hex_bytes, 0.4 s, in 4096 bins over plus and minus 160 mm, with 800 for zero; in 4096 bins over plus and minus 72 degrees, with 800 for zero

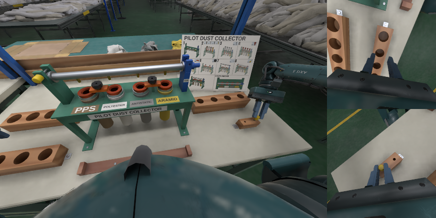R 429 390 307, -23 73 -64, -94 1 35, 14. L -471 289 133, 0 100 0, 16 0 -99, 36. Base. Head -10 48. Camera 452, 0 75 67, 100 0 0

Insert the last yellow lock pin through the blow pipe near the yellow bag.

8AA7FD748800800800ED7800800800800800800AD2800800800800800
